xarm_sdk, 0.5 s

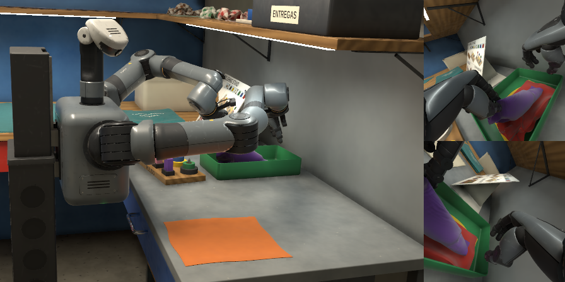R 689 130 136, 37 12 -92, 23 95 21, 34, tips 16 21 124, 26 72 125, 6 72 125, -13 40 67. L 521 162 127, 39 2 -92, -42 -89 -20, 0, tips 17 -36 124, 24 -51 125, 6 -47 124, -14 -43 56. Base. Camera -149 -1466 549, 34 91 -24, 94 -34 5
right.set_servo_cartesian([689.3, 129.7, 135.6, 167.0, 19.2, 162.2])
right.set_gripper_position(303)
right.move_thumb(16.4, 21.4, 123.9)
right.move_index(25.8, 72.1, 124.9)
right.move_middle(5.6, 72.0, 124.9)
right.move_ring(-13.1, 40.1, 67.0)
left.set_servo_cartesian([520.8, 161.7, 126.8, -167.7, -19.7, -29.4])
left.set_gripper_position(0)
left.move_thumb(17.3, -35.7, 123.7)
left.move_index(23.8, -50.7, 125.0)
left.move_middle(5.6, -46.9, 124.3)
left.move_ring(-13.5, -42.6, 56.3)
base.move(0.0, 0.0, 0.0)

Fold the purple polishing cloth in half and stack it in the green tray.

right.set_servo_cartesian([689.7, 122.7, 137.9, 167.7, 18.2, 162.4])
right.set_gripper_position(403)
right.move_thumb(16.5, 13.4, 123.9)
right.move_index(26.8, 80.1, 124.9)
right.move_middle(5.6, 80.0, 124.9)
right.move_ring(-13.2, 40.7, 67.1)
left.set_servo_cartesian([521.1, 162.2, 132.2, -167.2, -19.6, -29.5])
left.set_gripper_position(5)
left.move_thumb(21.0, -69.1, 107.3)
left.move_index(21.7, -31.0, 115.8)
left.move_middle(5.6, -31.5, 114.5)
left.move_ring(-13.4, -42.4, 56.6)
base.move(-0.2, 0.0, 0.0)
